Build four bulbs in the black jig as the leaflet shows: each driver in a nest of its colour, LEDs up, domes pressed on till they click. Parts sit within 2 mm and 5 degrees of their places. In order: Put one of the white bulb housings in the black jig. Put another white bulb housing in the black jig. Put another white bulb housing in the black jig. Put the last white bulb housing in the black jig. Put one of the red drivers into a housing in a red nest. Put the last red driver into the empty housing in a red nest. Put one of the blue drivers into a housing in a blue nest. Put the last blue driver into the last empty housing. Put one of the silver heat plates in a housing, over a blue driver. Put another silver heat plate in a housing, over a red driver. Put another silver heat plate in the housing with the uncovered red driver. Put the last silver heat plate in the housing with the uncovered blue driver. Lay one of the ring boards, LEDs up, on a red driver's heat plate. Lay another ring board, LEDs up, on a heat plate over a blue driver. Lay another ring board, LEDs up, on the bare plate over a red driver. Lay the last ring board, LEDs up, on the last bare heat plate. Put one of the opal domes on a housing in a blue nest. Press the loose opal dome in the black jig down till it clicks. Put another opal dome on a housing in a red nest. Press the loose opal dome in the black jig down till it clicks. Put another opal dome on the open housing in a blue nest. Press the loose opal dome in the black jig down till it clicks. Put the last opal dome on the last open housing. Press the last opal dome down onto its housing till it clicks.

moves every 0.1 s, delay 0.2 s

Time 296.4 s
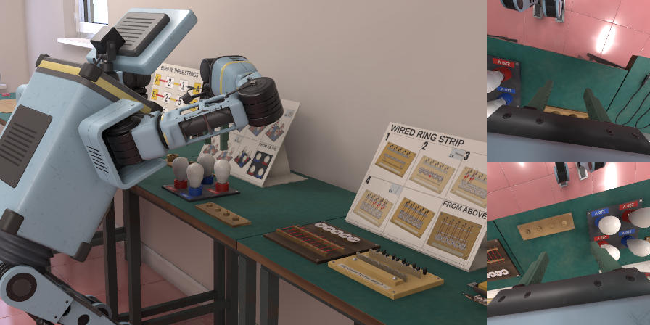C514 R480604730500600500447500585080e509560660 L413619810500600500446500584060e348582849

hold
hold
hold
hold
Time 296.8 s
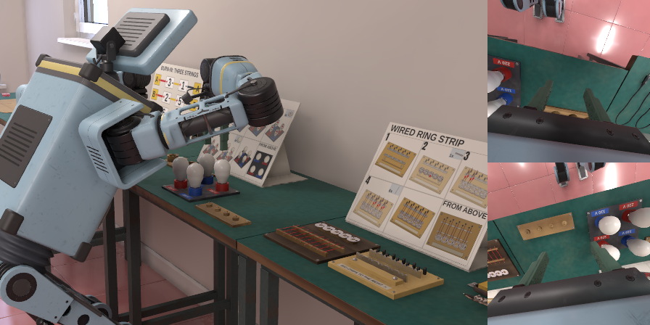C514 R480604730500600500447500585080e509560660 L413619810500600500446500584060e348582849

done
